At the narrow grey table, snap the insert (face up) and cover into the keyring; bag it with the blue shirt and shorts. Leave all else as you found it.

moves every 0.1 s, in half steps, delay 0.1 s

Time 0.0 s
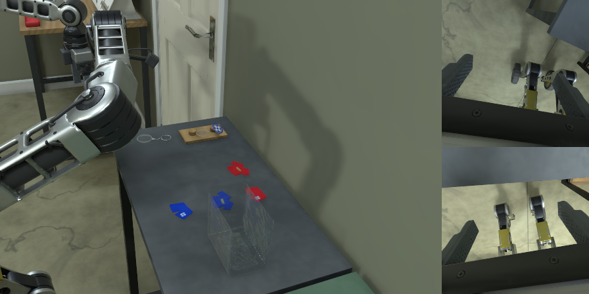C532 R448623470500600500551500414110e460581400 L408638543500600500551500414110e336575542

hold
R500496500 L500496500
R500486500e500486500 L500486500e500486500
R500472500e500470500 L500472500e500470500
R500458500e500460500 L500458500e500458500
R500448500e498454501 L500450500e499456498
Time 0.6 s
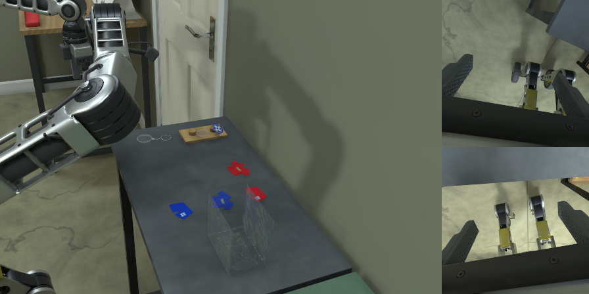C532 R447617470500600500551500414110e460575400 L408632543500600500551500414110e336569542

R500450500e498454501 L500448500e499456498
R500456500e500458500 L500456500e500458500
R500460500e500460500 L500460500e500458500
R500460500e500460500 L500462500e500460500
R500460500e500460500 L500460500e500460500
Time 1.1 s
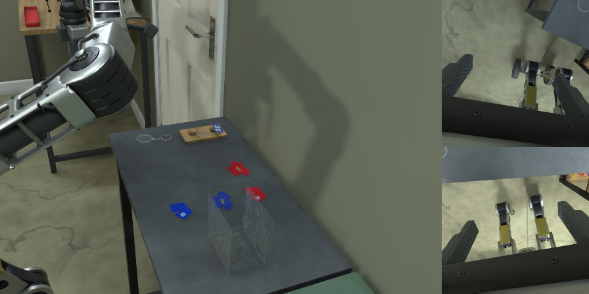C532 R448606470500600500551500414110e460566400 L408621543500600500551500414110e336560542

R500458500e500458500 L500458500e500460500
R500462500e500460500 L500460500e500460500
R500462500e500460500 L500462500e500460500
R500462500e500460500 L500462500e500460500
R500464500e502462499 L500464500e501460502
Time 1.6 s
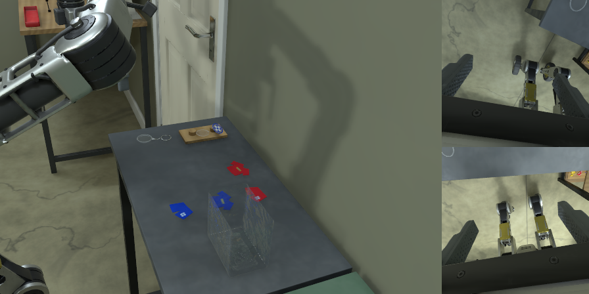C532 R447594470500600500551500414110e459553400 L408609543500600500551500414110e336547542

R500474500e504466499 L500474500e501464504
R500488500 L500488500
hold
hold
hold
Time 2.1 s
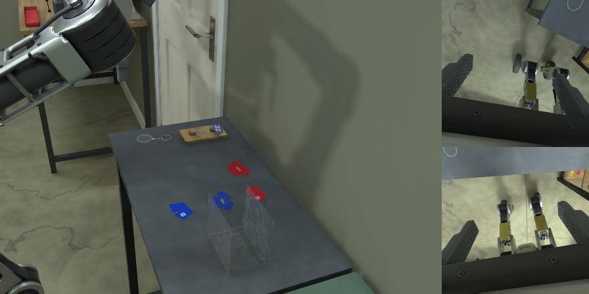C532 R447591470500600500551500414110e460549400 L408606543500600500551500414110e336542543

R500498500
hold
B508500505
B522500514
B537501525
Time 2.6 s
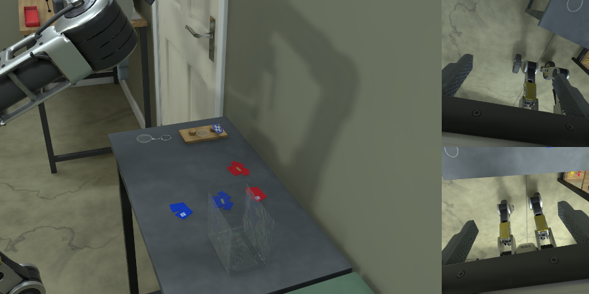C532 R448590472500600501552500414110e461549401 L408605544500600500552500415110e337542543

L504504505 B549502533
B555502537
B556501536
B550501533
B539501526
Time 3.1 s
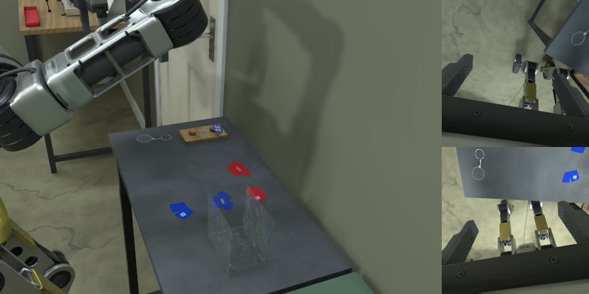C532 R467591501500600500563500422110e489548433 L417606567500600500563500422110e345542556

B523501516
B508500506
hold
L499498496
hold
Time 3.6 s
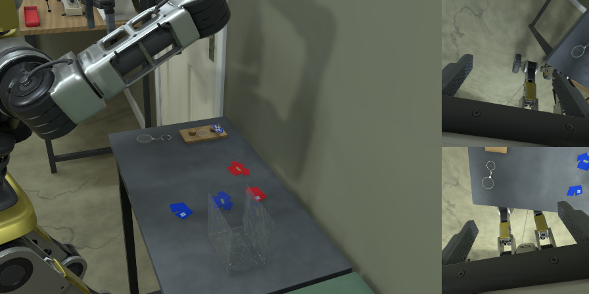C532 R469590507500600500565500424110e493548440 L417605572500600500565500424110e347542559

hold
hold
hold
R508514506501506502460
R517530513501514504460
R529552524500522506460
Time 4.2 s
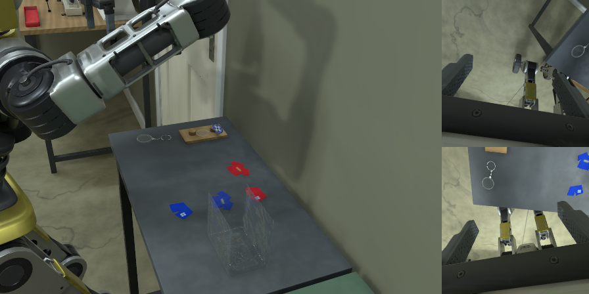C532 R470593508499600500562501422080e494550440 L417605572500600500565500424110e347542559

R540568531501528508477
R547580537501534508500
R549582538503536509500
R547584539503536509500
R549584538503536508500
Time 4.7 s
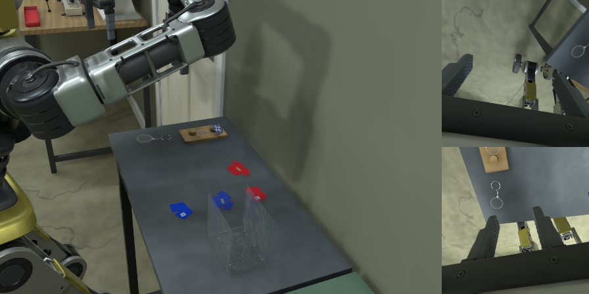C532 R481612517491600503537506407047e498563445 L417605572500600500565500424110e347542559

R547584539503536508500e502544523
R547584539503536509500e498544526
R550582540503536509500
R550582540503536509500
R550582540503536509500
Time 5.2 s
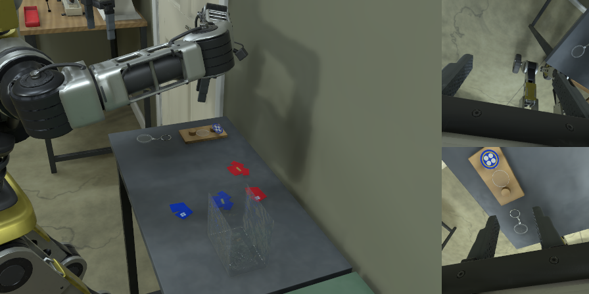C532 R495635527484598508504509400047e497576452 L417605572500600500565500424110e347542559

R547582539503536508500
R540572535503534508500
R531560529503530508500
R520546521501518504500
R509534514
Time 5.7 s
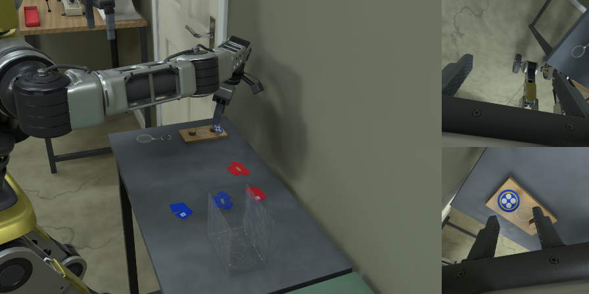C532 R506654536480597515473509404047e489590462 L417605572500600500565500424110e347542559

R503518508
hold
hold
hold
R501510502501498502500
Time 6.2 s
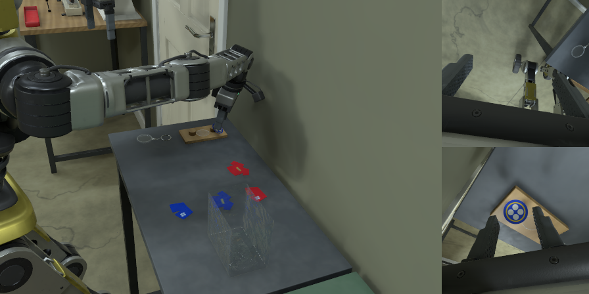C532 R506658537480597515472509404047e488592464 L417605572500600500565500424110e347542559

R499524504503498503500
R498528505
R497522503
R497512503
hold
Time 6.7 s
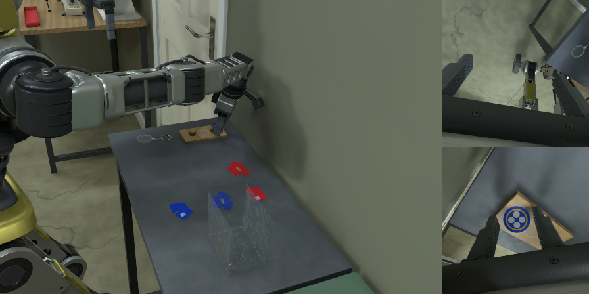C532 R506663538479596516473510404047e485595466 L417605572500600500565500424110e347542559

hold
hold
R500500500500500500486
hold
hold
hold
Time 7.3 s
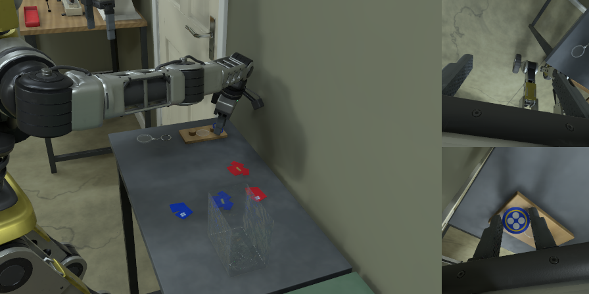C532 R506663538479596516473510404036e484595466 L417605572500600500565500424110e347542559

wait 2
R499486496
R494472494
R478464491497496492500
R458466489497492484500
R436472486495490479500
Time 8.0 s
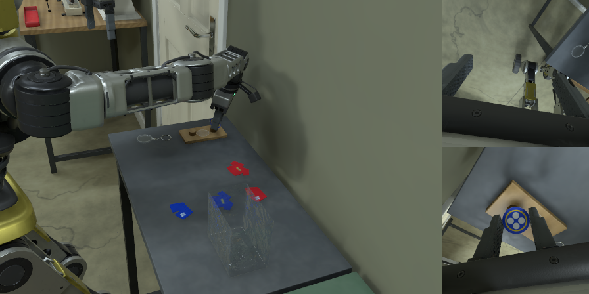C532 R501656536484598515476511403036e491589460 L417605572500600500565500424110e347542559

R420482483494488477500
R410494484493486475500
R410504484491486474500
R410512484489486474500e469468538
R410516484489488474500
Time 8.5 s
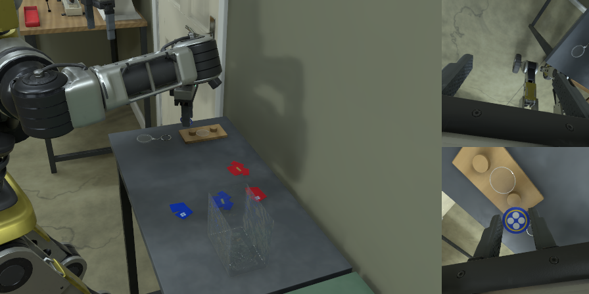C532 R478655532507600507491508401036e490578462 L417605572500600500565500424110e347542559

R410516484489488474500
R412516484489486474500
R424516488492486475500
R442516490492488477500
R459516493495494485500
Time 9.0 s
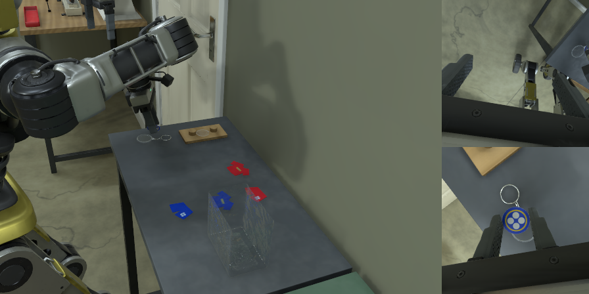C532 R457660528530595501503500400036e476575474 L417605572500600500565500424110e347542559

R475516496
R489512498
R496506499
hold
hold
R499506498
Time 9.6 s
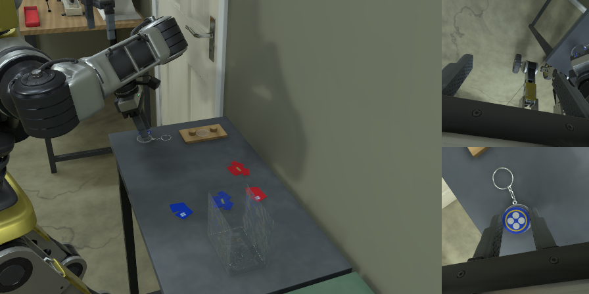C532 R453662528532595500504499400036e473576476 L417605572500600500565500424110e347542559

R499512498e501516502
R497514499e506524498
R500512500e506522498
R499508498
hold
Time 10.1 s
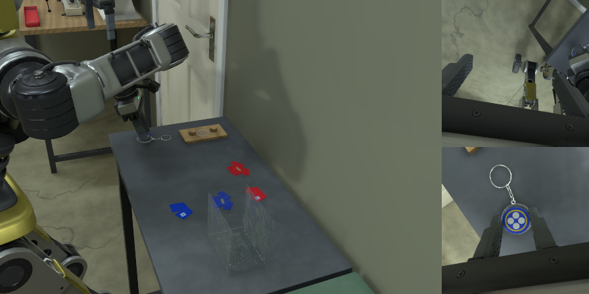C532 R453665528532595500504499400036e474580476 L417605572500600500565500424110e347542559

hold
hold
R500500500500500500511
hold
hold
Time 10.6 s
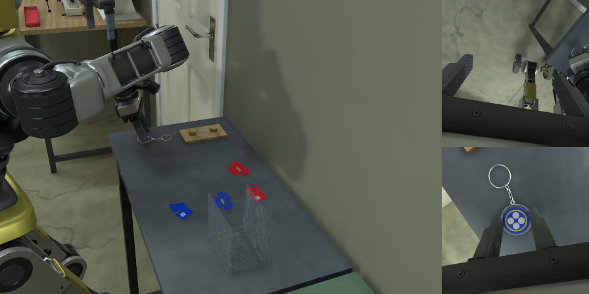C532 R453665527532595500504499400047e474580476 L417605572500600500565500424110e347542559

hold
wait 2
R505486502
R514472504498498501500
R537472508499490509500
R562480515498484518500
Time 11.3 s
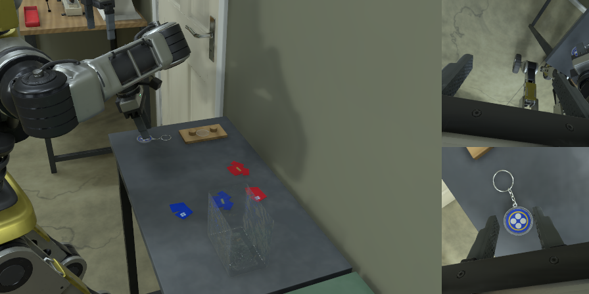C532 R457661528530595501507498400047e477578474 L417605572500600500565500424110e347542559

R584486516497480522500
R593490517497478522500
R597492517497480522500
R597492517496480520500
R588494516496478520500
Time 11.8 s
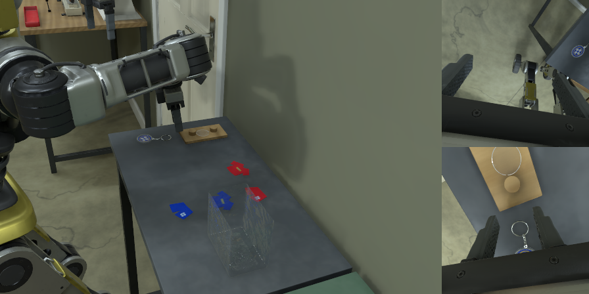C532 R479658532511599501524499403047e487581465 L417605572500600500565500424110e347542559

R572498513496480520500
R551506508498486513500
R532512506
R514508504
R504504501
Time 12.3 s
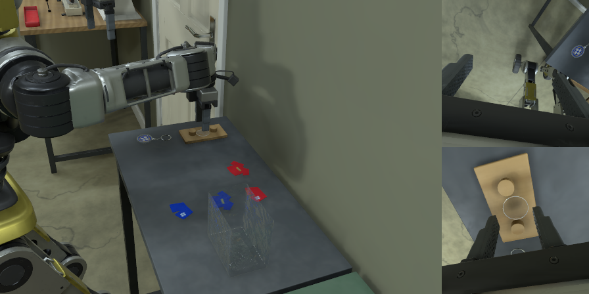C532 R494659535499600500535500406047e487587465 L417605572500600500565500424110e347542559

hold
hold
R500508500
R500518500
R500522500
R501520502
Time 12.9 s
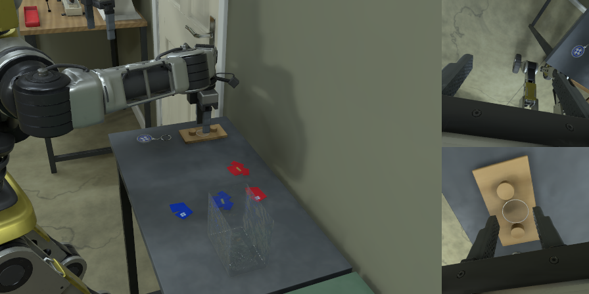C532 R494662535500600500535500406047e486589465 L417605572500600500565500424110e347542559

R500516500
R498512501
R500506500
hold
hold
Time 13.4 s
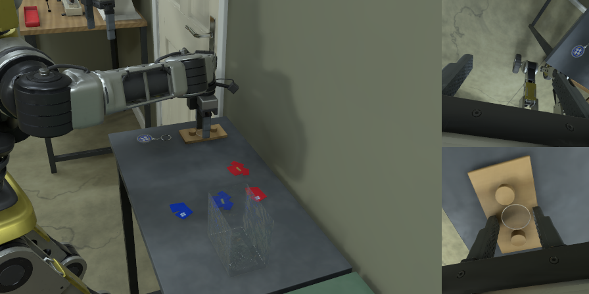C532 R494665535500600500535500406047e486591466 L417605572500600500565500424110e347542559

R500500500500500500487
hold
hold
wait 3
R497484499
R491466499500502500500
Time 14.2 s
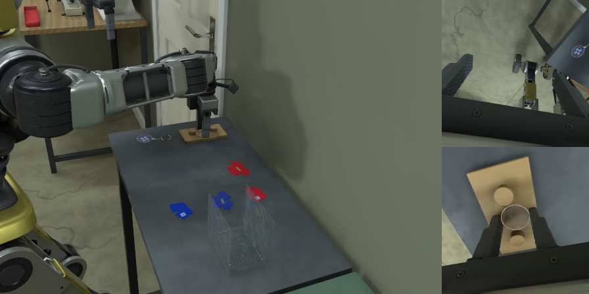C532 R494665535500600500535500406038e486590466 L417605572500600500565500424110e347542559

R468456494500508500500
R439460489500514500500
R419478486500518500500
R405500482500520500500
R399514482498522501500
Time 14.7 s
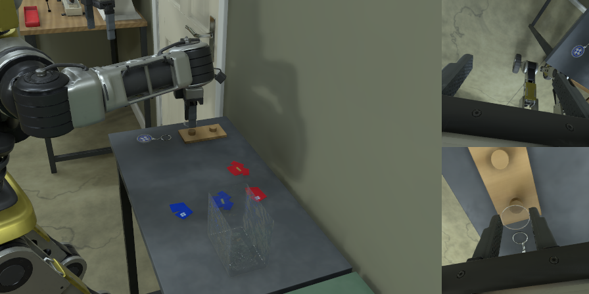C532 R479657533500600501525500403038e489583463 L417605572500600500565500424110e347542559

R401514481498522501500
R406516484501524502500
R417518486501522502500e482494517
R441520489500514500500e484500516
R466518495e491508510
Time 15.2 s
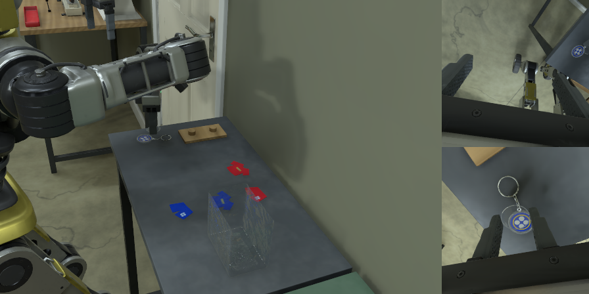C532 R455661528500600500505500400038e485582467 L417605572500600500565500424110e347542559

R487512498e495506504
R497504499
hold
hold
R500506500
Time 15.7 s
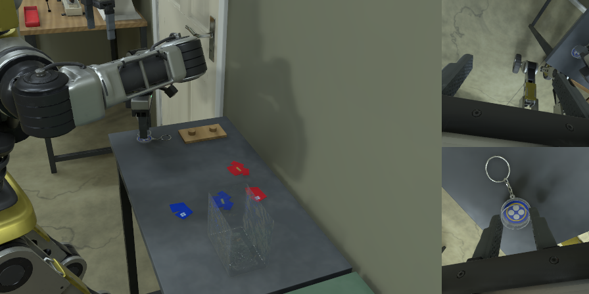C532 R452663528500600500504500400038e484583468 L417605572500600500565500424110e347542559

R500512500
R497516499
R500514500
R500508500
hold
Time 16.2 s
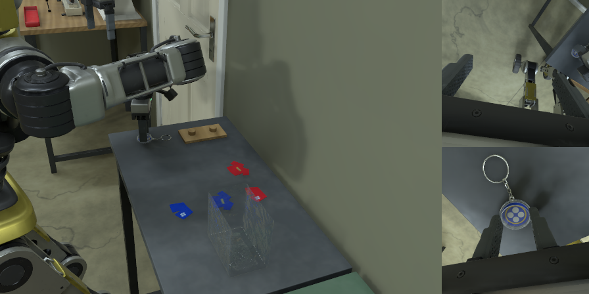C532 R452666528500600500504500400038e484585468 L417605572500600500565500424110e347542559

hold
hold
R500500500500500500510
hold
hold
hold
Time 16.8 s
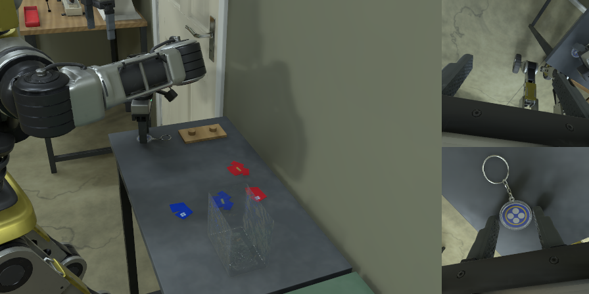C532 R452666528500600501504500400048e484585468 L417605572500600500565500424110e347542559

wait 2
R500494500
R500488500500500500497
R500490500
R500496500500500500460
R500500500500500500460
R500500500500500500485
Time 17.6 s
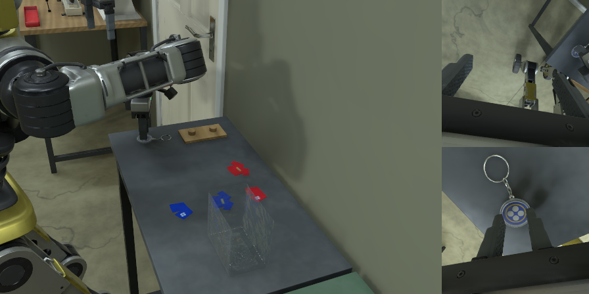C532 R452664528500600500504500400015e484584468 L417605572500600500565500424110e347542559

R500502500
R500506500
R500510500
R500510500
R500512500
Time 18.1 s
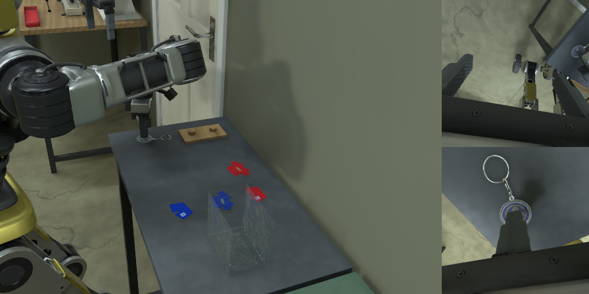C532 R452666528500600500504500400000e484585468 L417605572500600500565500424110e347542559

R500512500
R500514500
R500518500
R500520500
R499522498
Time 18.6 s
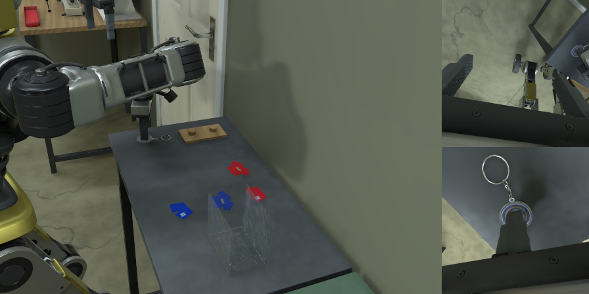C532 R452667528500600501504501400000e484585468 L417605572500600500565500424110e347542559

hold
hold
R501508497
R501498497
R499488498
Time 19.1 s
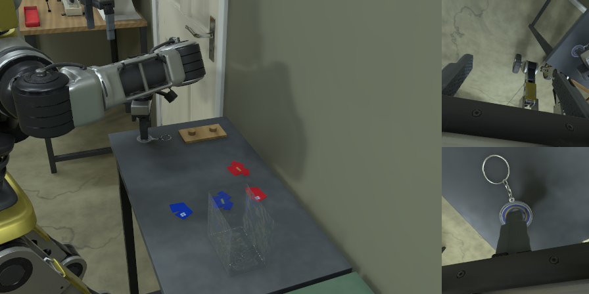C532 R452667528500600501504500400000e484585468 L417606572500600500565500424110e347542559

R499482498
R500482500
R501488502500500500540
R501490502500500500540
R500494500500500500540
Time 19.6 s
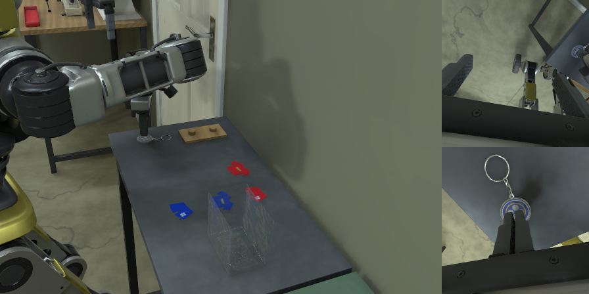C532 R452663528500600500504500400034e484583468 L417605572500600500565500424110e347542559

R500498500500500500523
R500500500
hold
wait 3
R500510500
R500520500
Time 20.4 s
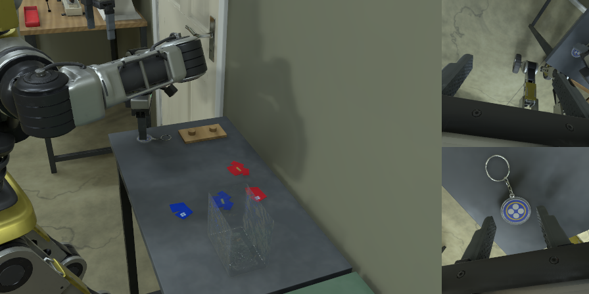C532 R452663528500600500504500400057e484583468 L417605572500600500565500424110e347542559

R500524500
R500520500
R499512498
hold
hold
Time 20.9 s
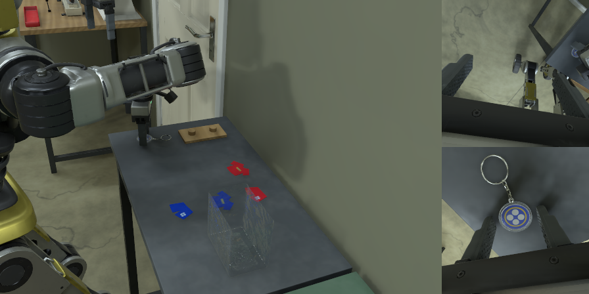C532 R452667527500600500504500400057e484586468 L417605572500600500565500424110e347542559

hold
R501500502500500500480
hold
R500500500
hold
hold
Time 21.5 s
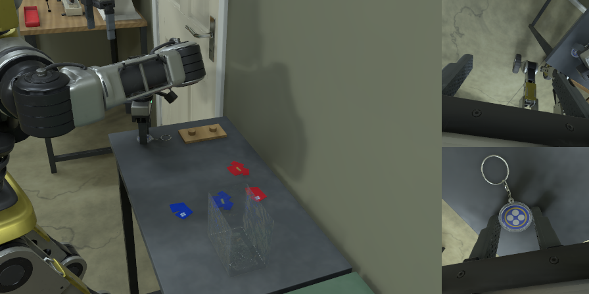C532 R452667528500600500504500400043e484586468 L417605572500600500565500424110e347542559

hold
R500484500
R501462497
R507438489
R513422476
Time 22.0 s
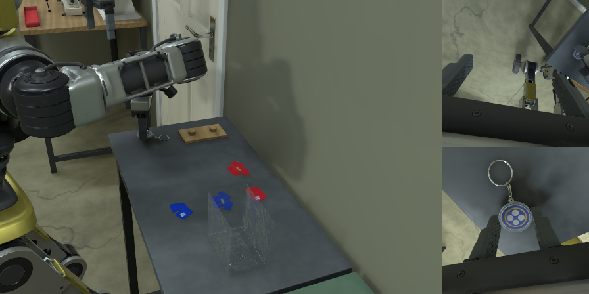C532 R453660527500600501504501400043e486581467 L417605572500600500565500424110e347542559

R526424453498496501500
R536436433498492501500
R543450422498492501500
R547456416498492501500e545460415
R548458413498494501500
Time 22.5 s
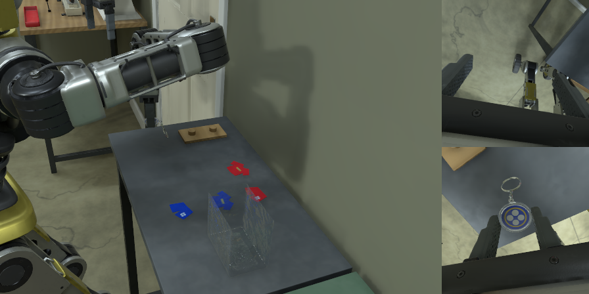C532 R462643509500600501510501400043e497569449 L417605572500600500565500424110e347542559

R548458413500494500500
R547460414500492500500
R548460413498492501500
R548460413498492501500
R548458413498494501500
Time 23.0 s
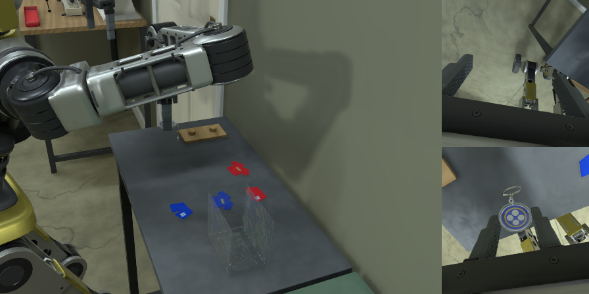C532 R474633488500600501516501401043e504565427 L417605572500600500565500424110e347542559

R548458413498494501500e499494392
R548460413498492501500e491496393
R548466413497492499500
R550472411497492499500
R551480408498492501500
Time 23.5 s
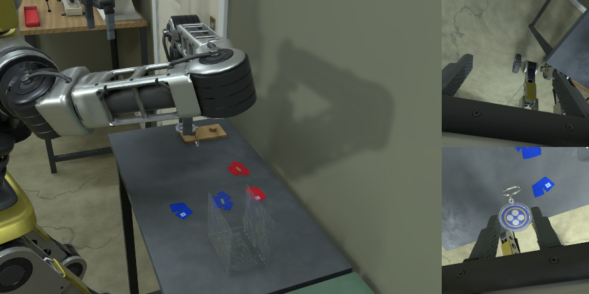C532 R488622463500600501523501403043e502566392 L417605572500600500565500424110e347542559

R553488408498492501500
R554496405498492501500
R554500405500492500500
R554502405499494498500
R553502408497494499500
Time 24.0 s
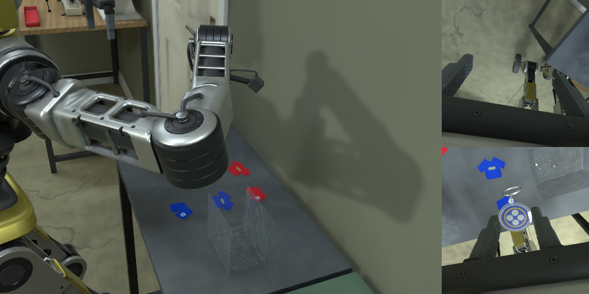C532 R502620438500600501530501405043e491577367 L417605572500600500565500424110e347542559

R552502412497492499500
R547502420498492501500
R534502440
R522500461
R512500481497498499500
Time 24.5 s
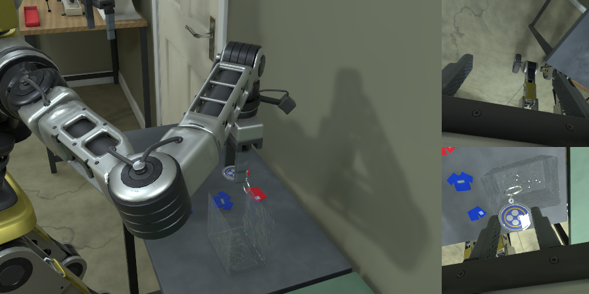C532 R512620420500600501534501406043e481584357 L417605572500600500565500424110e347542559

hold
R502502499500500500500
hold
hold
R500518500
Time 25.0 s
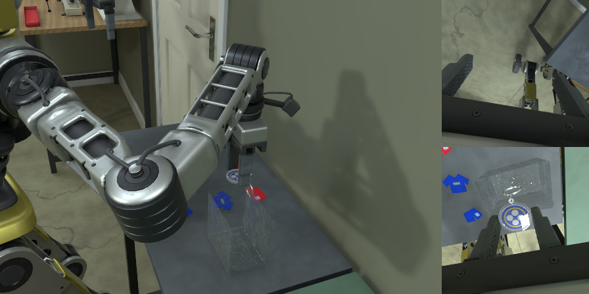C532 R513620419500600500535500406043e481584357 L417605572500600500565500424110e347542559

R500540500
R500566500e489514493
R500588500e489514493
R503600501e492508496
R503600501e497502499
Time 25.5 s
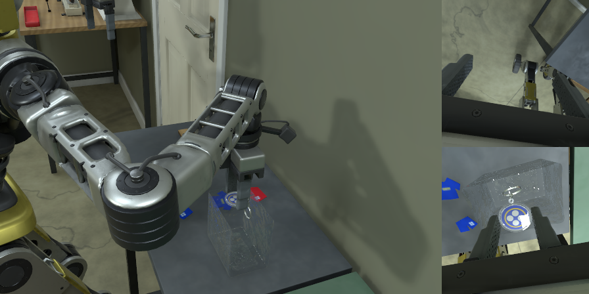C532 R513639419500600500535500406043e479587355 L417605572500600500565500424110e347542559

R502588499e501502502
R500570500
R500550500
R500536500
R500520500
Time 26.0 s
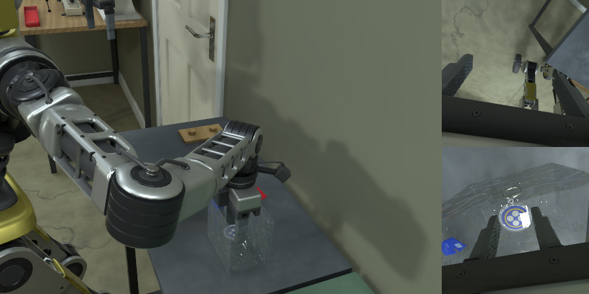C532 R513657419500600500535500406043e481586357 L417605572500600500565500424110e347542559

hold
R500500500
hold
hold
R500500500500500500510
